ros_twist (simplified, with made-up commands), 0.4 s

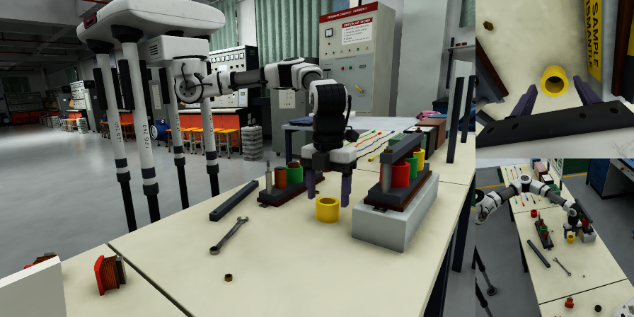R 799 -52 54, 0 0 -100, 100 1 0, 72. Base. Camera 1083 -609 312, -70 67 -25, 71 70 -7

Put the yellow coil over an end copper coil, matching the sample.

twist: {linear: {x: 0.000, y: 0.000, z: -0.039}, angular: {x: 0.00, y: 0.00, z: 0.00}}
gripper: {position: 0.072}
cmd_vel: {linear: {x: 0.000, y: 0.000}, angular: {z: 0.000}}
